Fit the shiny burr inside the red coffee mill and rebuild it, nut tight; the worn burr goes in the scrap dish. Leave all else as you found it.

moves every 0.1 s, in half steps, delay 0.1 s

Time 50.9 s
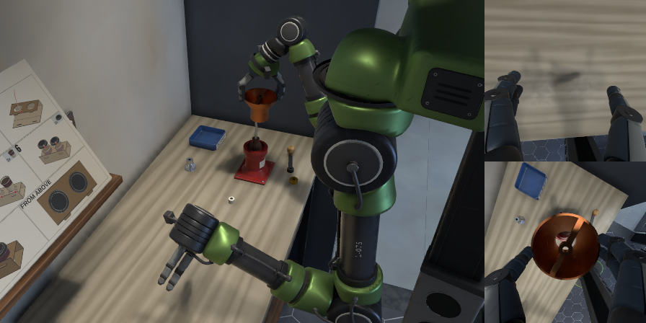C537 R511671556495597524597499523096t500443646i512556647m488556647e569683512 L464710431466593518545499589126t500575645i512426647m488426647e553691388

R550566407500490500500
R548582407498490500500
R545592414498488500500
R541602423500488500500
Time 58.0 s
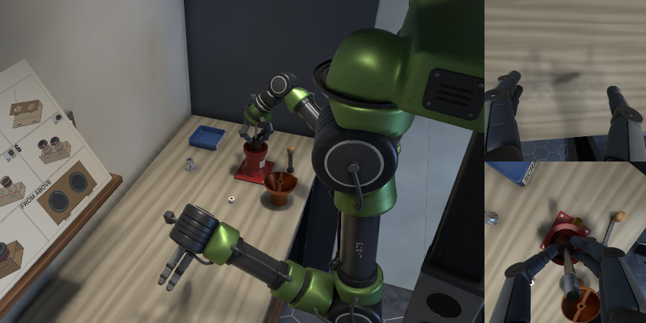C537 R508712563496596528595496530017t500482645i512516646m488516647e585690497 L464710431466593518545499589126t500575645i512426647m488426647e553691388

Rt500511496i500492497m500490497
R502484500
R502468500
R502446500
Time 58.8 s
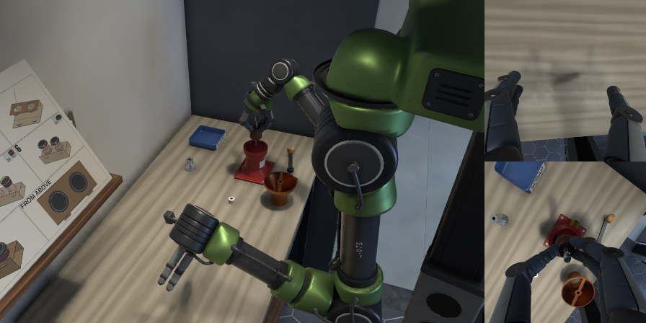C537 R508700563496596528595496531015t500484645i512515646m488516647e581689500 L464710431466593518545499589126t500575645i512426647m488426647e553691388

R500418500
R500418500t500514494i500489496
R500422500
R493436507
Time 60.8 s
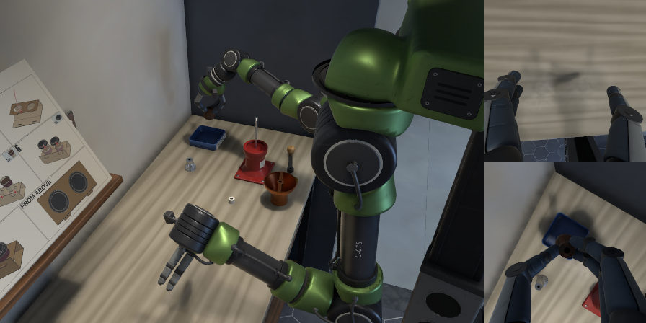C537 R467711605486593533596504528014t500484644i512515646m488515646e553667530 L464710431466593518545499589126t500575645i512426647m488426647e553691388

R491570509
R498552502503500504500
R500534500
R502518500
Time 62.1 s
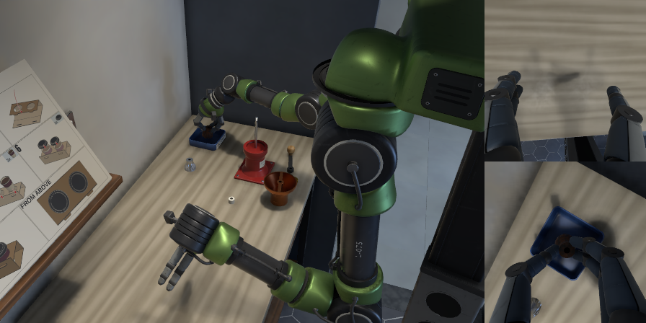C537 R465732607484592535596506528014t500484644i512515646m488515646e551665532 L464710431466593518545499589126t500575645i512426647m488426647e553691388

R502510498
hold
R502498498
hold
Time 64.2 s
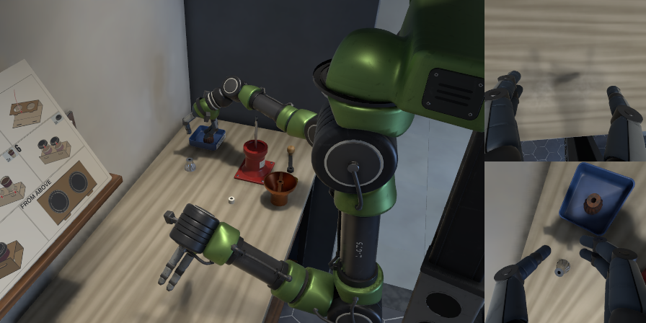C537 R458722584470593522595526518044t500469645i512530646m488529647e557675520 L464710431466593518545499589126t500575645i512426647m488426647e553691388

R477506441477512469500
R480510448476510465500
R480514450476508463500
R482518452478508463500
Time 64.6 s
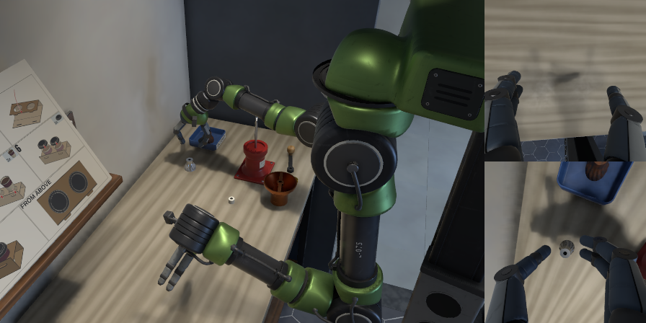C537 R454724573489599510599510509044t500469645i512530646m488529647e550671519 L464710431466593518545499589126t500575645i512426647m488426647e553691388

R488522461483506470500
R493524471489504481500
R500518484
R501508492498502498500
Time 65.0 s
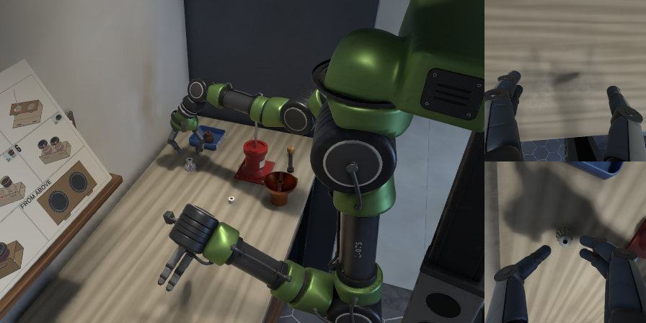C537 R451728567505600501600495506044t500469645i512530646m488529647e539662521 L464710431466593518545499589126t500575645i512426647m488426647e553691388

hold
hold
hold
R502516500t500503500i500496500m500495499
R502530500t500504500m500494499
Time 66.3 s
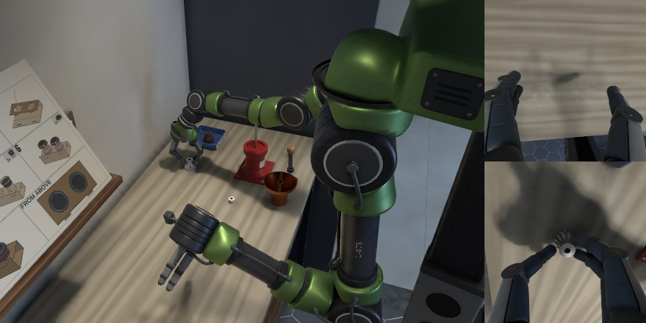C537 R451737566506600501600494505024t500478645i512520647m488519646e537659522 L464710431466593518545499589126t500575645i512426647m488426647e553691388

Rt500504500i500495500m500501500
Rt500502500i500495500m500502500
Rt500503499i500498499m500497499
Rt500509496i500493497m500491497
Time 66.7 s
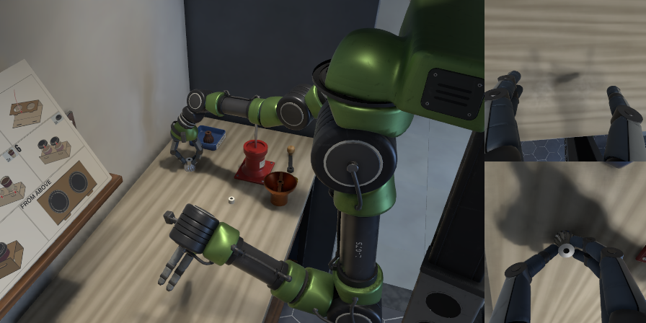C537 R451737566506600501600494505018t500482646i512516647m488518647e537659522 L464710431466593518545499589126t500575645i512426647m488426647e553691388

hold
R502496500m500493498
R502482500t500509497i500492497m500492498
R504466499t500510496m500491497
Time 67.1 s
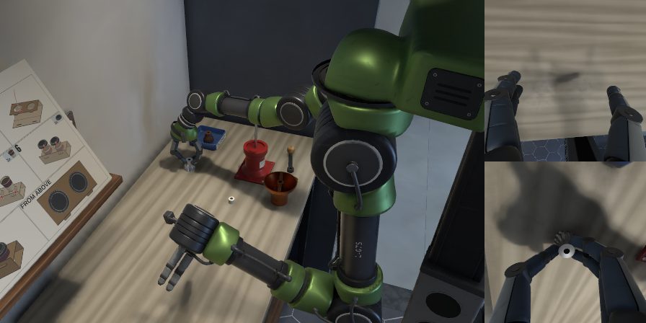C537 R451737566506600500600494505015t500483644i512515646m488515646e537659522 L464710431466593518545499589126t500575645i512426647m488426647e553691388

R506440499500502500500i500491497
R510416498500506500500t500511496m500490497
R518394497500508500500t500512495i500490496m500489496
R530384497500510498500t500514495i500489496m500488496
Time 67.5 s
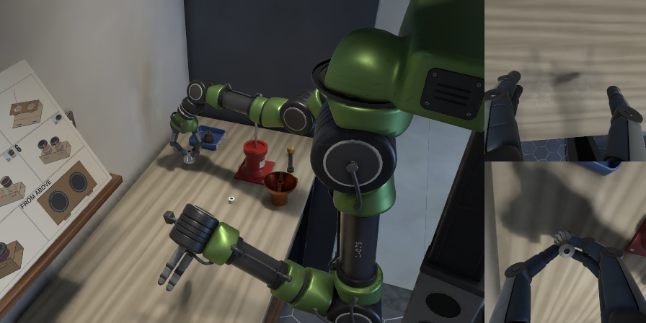C537 R452727566506600500600494503014t500484644i512514646m488515646e539662521 L464710431466593518545499589126t500575645i512426647m488426647e553691388

R544382497500512498500t500515494i500488495m500487495
R556384497500514498500
R568388495500514498500
R578394496500516498500
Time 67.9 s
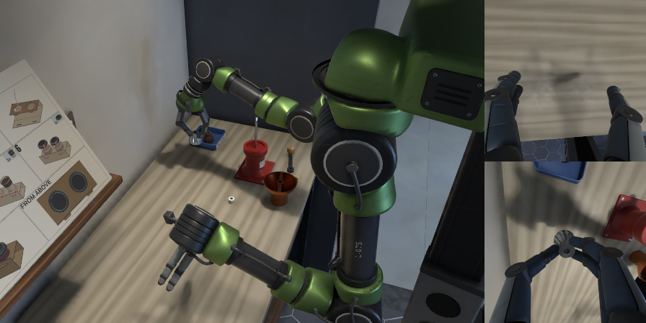C537 R459707566506600500600494496014t500484644i512514646m488515646e544667519 L464710431466593518545499589126t500575645i512426647m488426647e553691388

R588402496499516496500
R594410495499516496500
R600418494499516496500
R607426496500514498500
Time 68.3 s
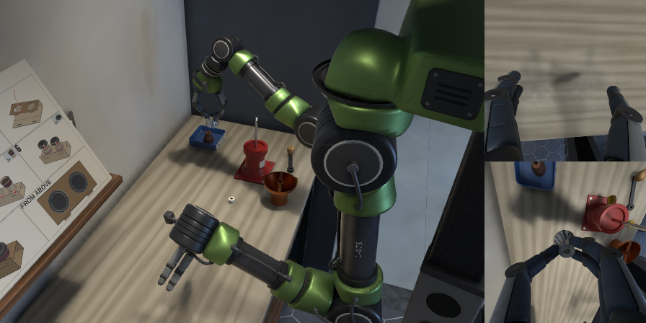C537 R474690565507600500599493486014t500484644i512514646m488515646e550672518 L464710431466593518545499589126t500575645i512426647m488426647e553691388

R613434495500514498500
R614446494497512496500
R611460495497512496500
R601476496499510496500
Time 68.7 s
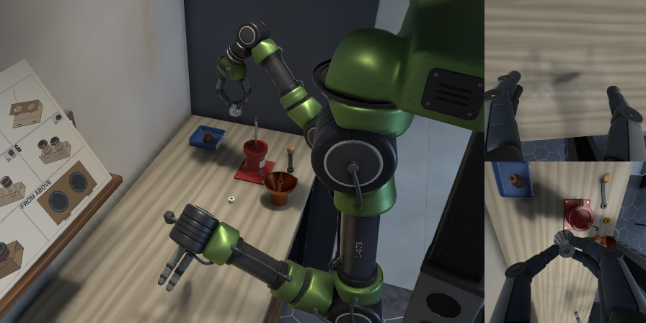C537 R493679564508600499597492478014t500484644i512514646m488515646e557676518 L464710431466593518545499589126t500575645i512426647m488426647e553691388

R580494496
R558510497500504498500
R534520497
R518522497t500513495
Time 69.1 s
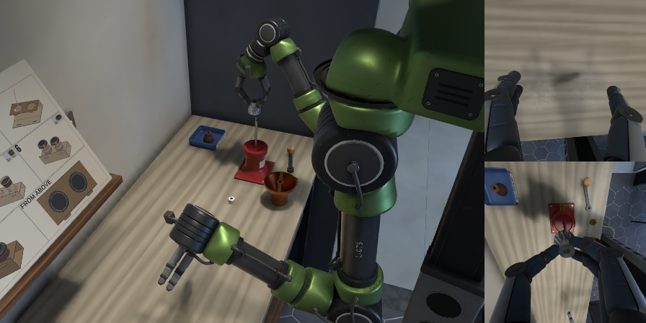C537 R507678563508600498596491474014t500484644i512514646m488515646e564680516 L464710431466593518545499589126t500575645i512426647m488426647e553691388

hold
R502506500
hold
hold
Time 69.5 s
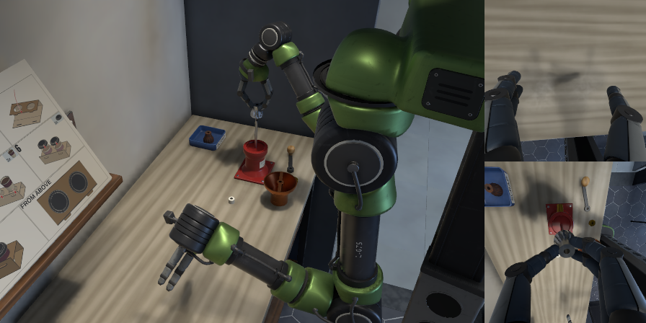C537 R508681563509600498596491474014t500484644i512514646m488515646e566681515 L464710431466593518545499589126t500575645i512426647m488426647e553691388

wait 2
R500498500
R500500502
R500502502
R500506500
R502508498m500486494
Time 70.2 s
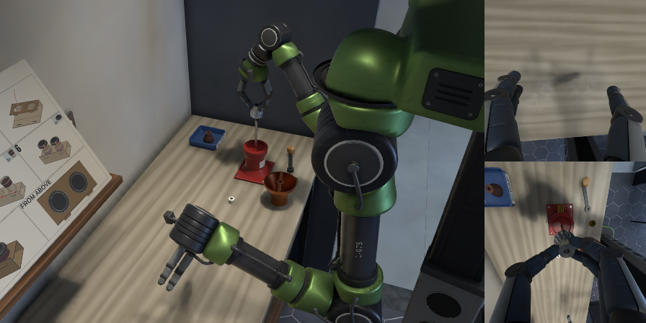C537 R508681564509600498596491474014t500484644i512514646m488515646e566681515 L464710431466593518545499589126t500575645i512426647m488426647e553691388

R502508498
R502506498
R502506498
hold
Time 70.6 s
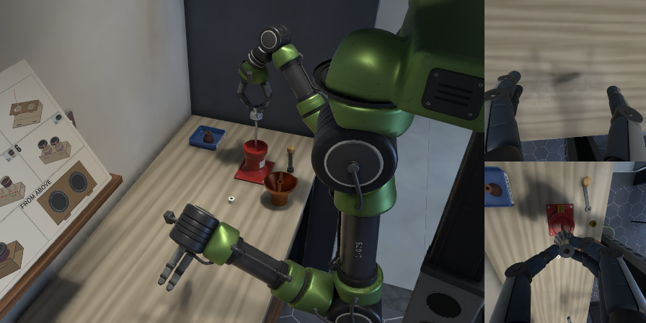C537 R507683564509600498596491474014t500484644i512514646m488514646e567682514 L464710431466593518545499589126t500575645i512426647m488426647e553691388

R502502500
hold
hold
hold
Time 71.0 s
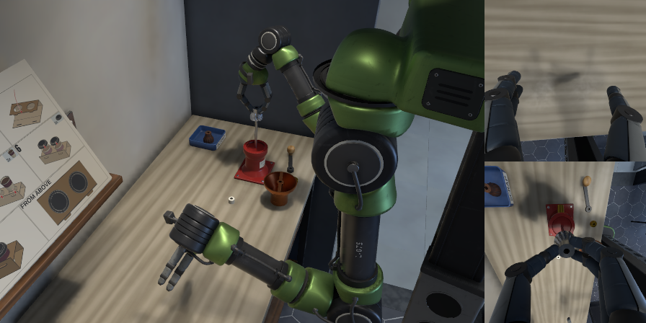C537 R508684564509600498596491474014t500484644i512514646m488514646e567682514 L464710431466593518545499589126t500575645i512426647m488426647e553691388

R502514498
R502532498
R502554498
R502568500
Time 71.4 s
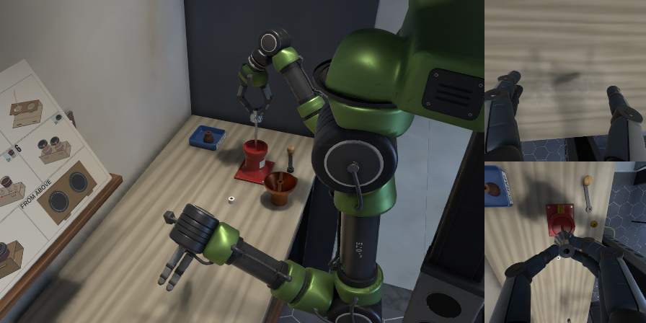C537 R508686564509600498596491474014t500484644i512514646m488514646e568683513 L464710431466593518545499589126t500575645i512426647m488426647e553691388

R502578500
R500580500
R500576500
R500570500
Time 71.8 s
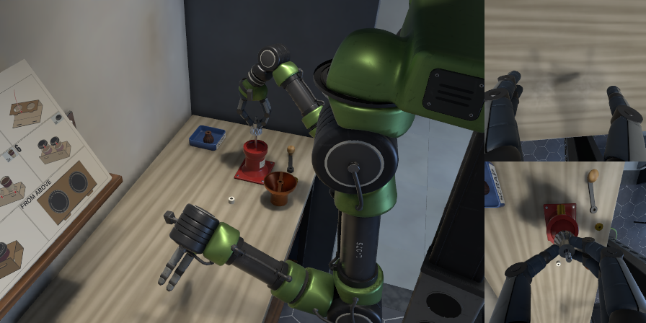C537 R508699563509600498596490474014t500484644i512514646m488515646e573686508 L464710431466593518545499589126t500575645i512426647m488426647e553691388

R502556500
R502542500
R500526500
R500514500
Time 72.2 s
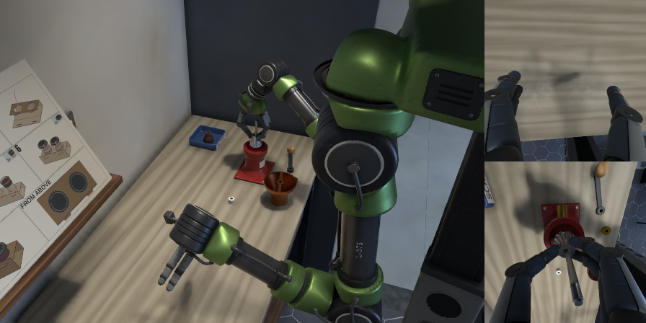C537 R508710564509600498596491474014t500484644i512514646m488515646e576687505 L464710431466593518545499589126t500575645i512426647m488426647e553691388

hold
hold
hold
R500500500t500510497i500491497m500489496
Rt500503499i500497499m500496499
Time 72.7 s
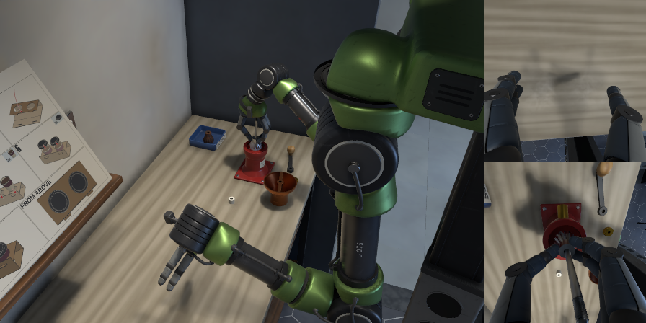C537 R508712564509600498596491474014t500484644i512514646m488515646e577688505 L464710431466593518545499589126t500575645i512426647m488426647e553691388

R500500500t500499500i500501500m500501500
R502496500t500498500i500502500m500502500
R502482500t500497500i500503500m500503500
R502466498t500496500i500504500m500503500
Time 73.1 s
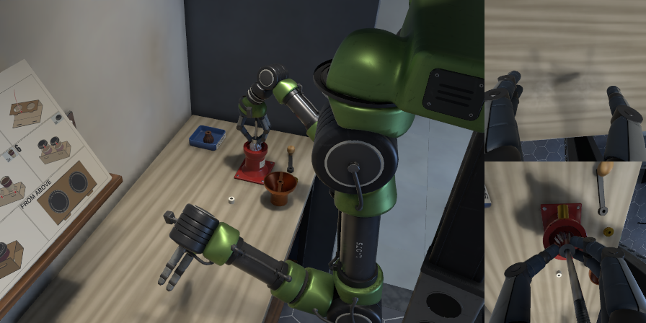C537 R507712564509600498596491474018t500482645i512516646m488517647e577688505 L464710431466593518545499589126t500575645i512426647m488426647e553691388

R501452496t500487501i500513500m500513500
R505448491501496504500t500480501i500520500m500520500
R514452475506490511500t500474501i500526500m500526500
R526464460511484519500t500472500i500528500m500527500
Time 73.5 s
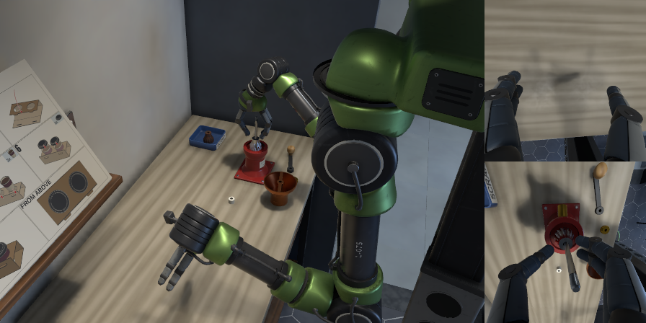C537 R507706563508600498596492475041t500470646i512527647m488528647e576687506 L464710431466593518545499589126t500575645i512426647m488426647e553691388

R532478446516482526500t500472500i500529500m500528500
R534488442519480529500t500477499i500525499m500524499
R534498442521478531500i500516499
R534504442521476531500t500493499
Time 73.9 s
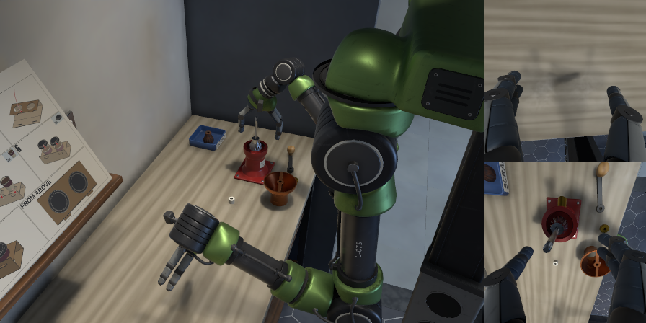C537 R512701556494600507599507485108t500437646i512562647m488561647e585690497 L464710431466593518545499589126t500575645i512426647m488426647e553691388

R537510436520470523500
R541516427519466515500
R544524420517462503500m500501500
R544532418513462492500
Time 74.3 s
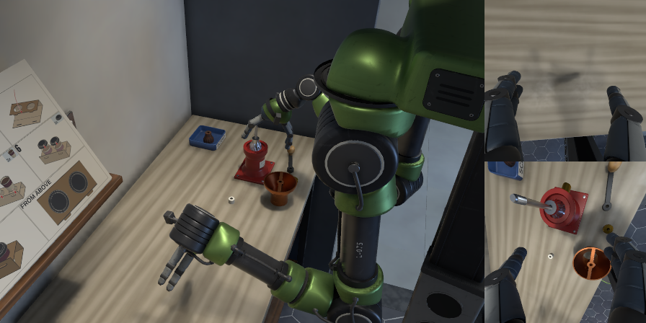C537 R517702545478596517597522504122t500430645i512569646m488568646e601692481 L464710431466593518545499589126t500575645i512426647m488426647e553691388

R541540423511462482500
R536548430510466474500
R530556443510470472500
R522560456508476474500
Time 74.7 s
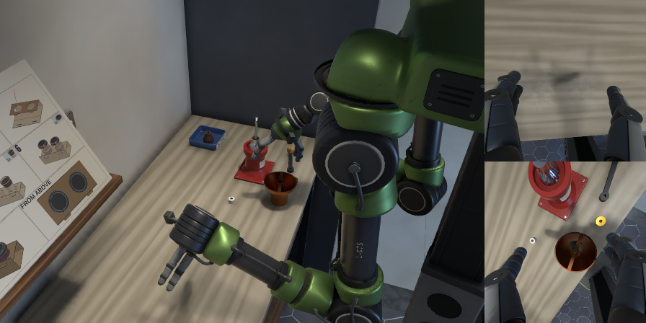C537 R524709531481596520595513527122t500430645i512569646m488569646e612690472 L464710431466593518545499589126t500575645i512426647m488426647e553691388

R516556471505482483500
R508544485502488490500
R505526495
hold
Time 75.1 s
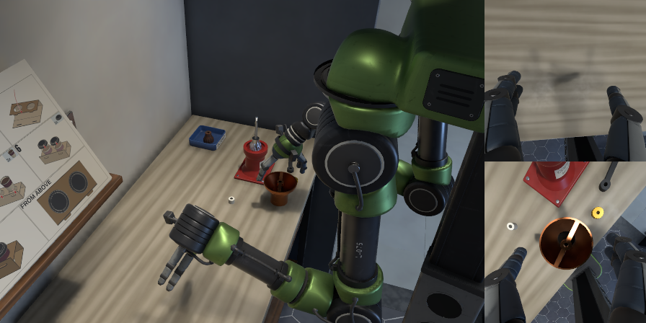C537 R527719525490597522592500539122t500430645i512569646m488569646e616689472 L464710431466593518545499589126t500575645i512426647m488426647e553691388

hold
hold
R502516498500498500500t500505500i500495500m500495500
R500532498502496500500t500506500m500494500
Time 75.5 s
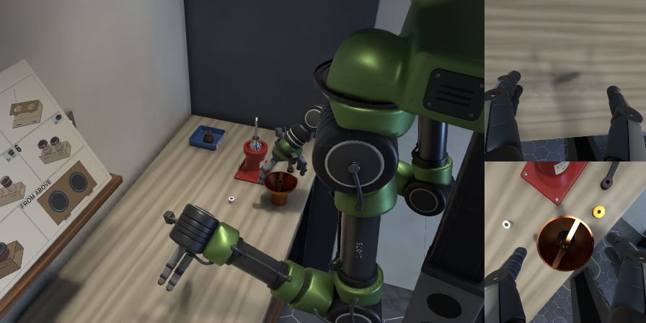C537 R527720525491597522592499540122t500430645i512569646m488569646e616689471 L464710431466593518545499589126t500575645i512426647m488426647e553691388

R502538498i500495500m500495500
R502530498t500505500i500495500m500495500
R502516498500498502500t500505500i500495500m500495500
Rt500505500i500495500m500495500
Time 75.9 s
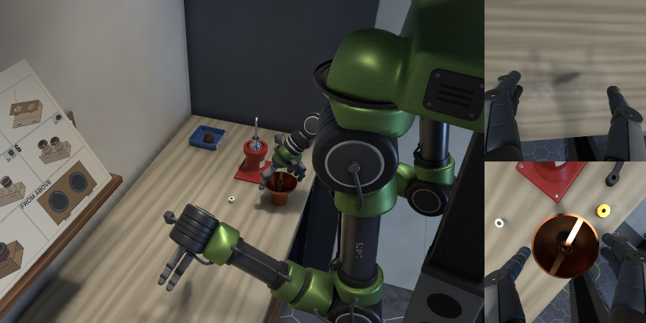C537 R527726525491597523591499542107t500438645i512562647m488562647e617689471 L464710431466593518545499589126t500575645i512426647m488426647e553691388

Rt500505500i500495500m500495500
R500500500500500500500t500505500i500495500m500495500
Rt500505500i500495500m500495500
Rt500504501i500497501m500497501
Rt500511501i500492501m500492501
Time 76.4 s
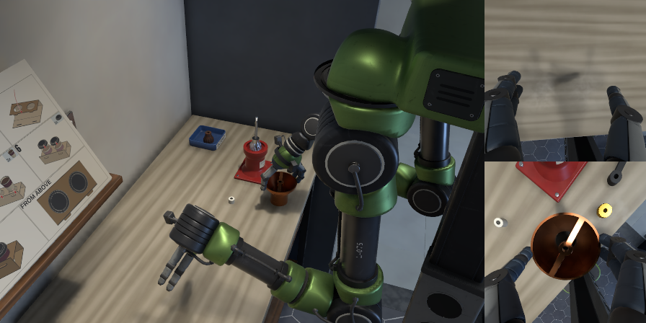C537 R527727525490597523591499542098t500442645i512557646m488557646e617689470 L464710431466593518545499589126t500575645i512426647m488426647e553691388

R502498500t500518501i500487501m500486501
Rt500519501i500486501m500485501
Rt500519500i500484501m500484501
Rt500519500
R502496500
R502484500
R500464500
R500436502500502500500
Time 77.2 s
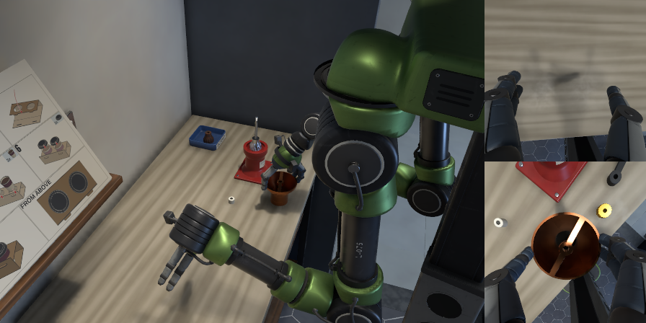C537 R527726525491597523591499542095t500444645i512557647m488556646e617689471 L464710431466593518545499589126t500575645i512426647m488426647e553691388

R499412504500504500500
R494390513500508500500
R489378522500508500500
R483374533500510500500
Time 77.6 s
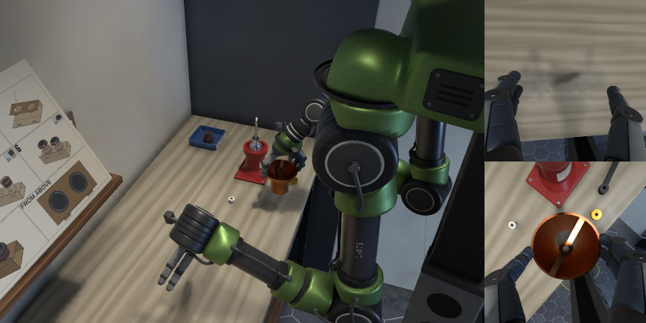C537 R527713526491597523592499540095t500444645i512557647m488556646e613690473 L464710431466593518545499589126t500575645i512426647m488426647e553691388

R478376542500510500500
R474380553500512500500
R469386561500512500500
R464392570500512500500
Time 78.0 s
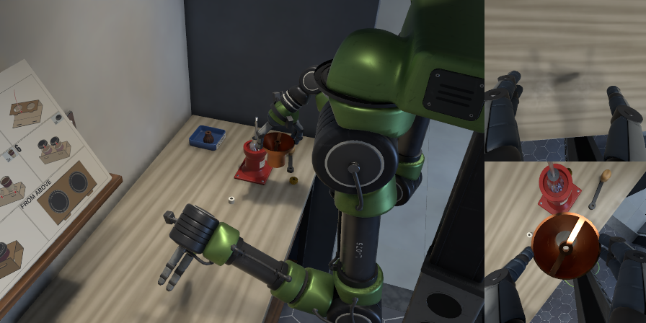C537 R523692533492597523594500534095t500444645i512557647m488556646e597692485 L464710431466593518545499589126t500575645i512426647m488426647e553691388

R461400577500512500500
R458410583500512500500
R457424588502510500500
R458446583502508500500
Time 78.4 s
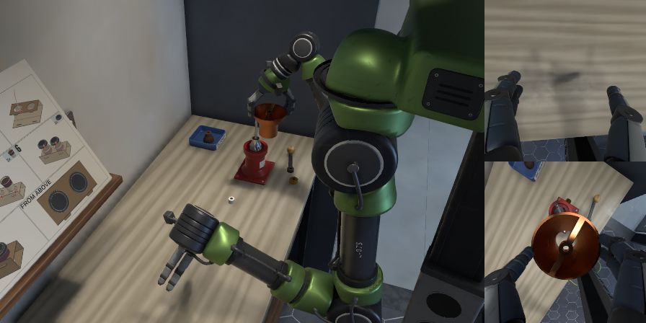C537 R516674546494597523596500527095t500444645i512557647m488556646e576688503 L464710431466593518545499589126t500575645i512426647m488426647e553691388

R463472575502506500500
R472502555500506500500
R483528535
R493552517
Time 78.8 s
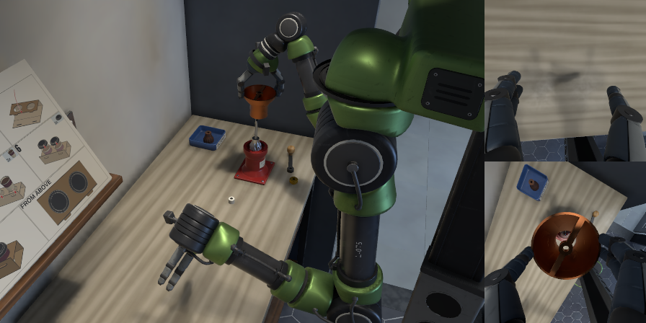C537 R509668560495597524597499523095t500444645i512557647m488556647e567682514 L464710431466593518545499589126t500575645i512426647m488426647e553691388

R499566506
R500570500
R502566498
R501552496
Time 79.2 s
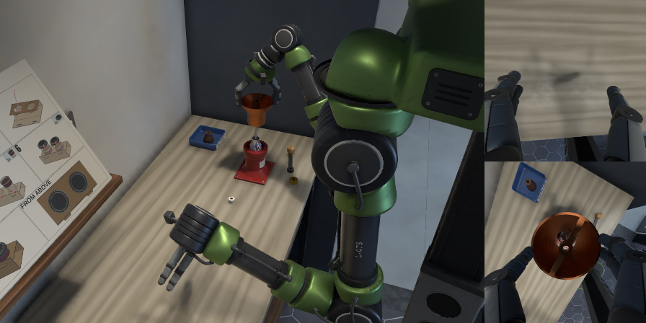C537 R508679563496597524598499522095t500444645i512557647m488556646e572685510 L464710431466593518545499589126t500575645i512426647m488426647e553691388

R502536498
R502518498
hold
hold
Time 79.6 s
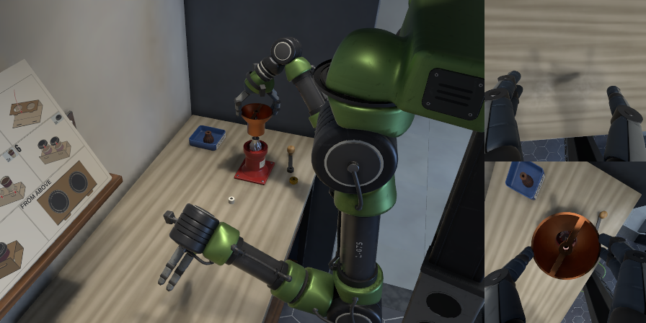C537 R508687563496597524597499522095t500444645i512557647m488556646e575687506 L464710431466593518545499589126t500575645i512426647m488426647e553691388

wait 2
R502498498
R501500496502500500500
R501506496
R501508496
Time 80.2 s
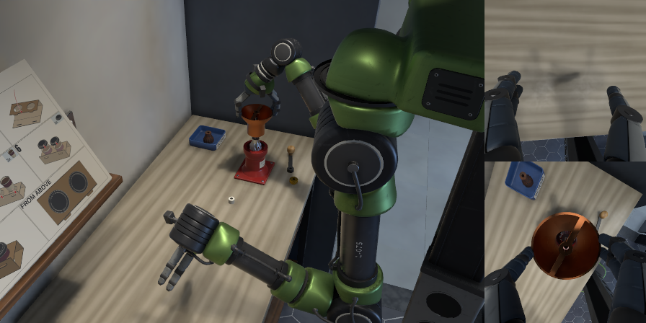C537 R508687563496597524597499522095t500444645i512557647m488556646e576687506 L464710431466593518545499589126t500575645i512426647m488426647e553691388

R502510498
R502510498
R502512498
R502512498
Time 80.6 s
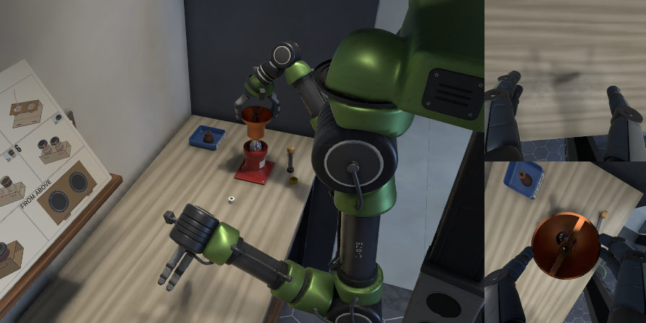C537 R508689562496597525597499522095t500444645i512557647m488556646e577687505 L464710431466593518545499589126t500575645i512426647m488426647e553691388

R502510498
R502510500
R502510500
R502512500
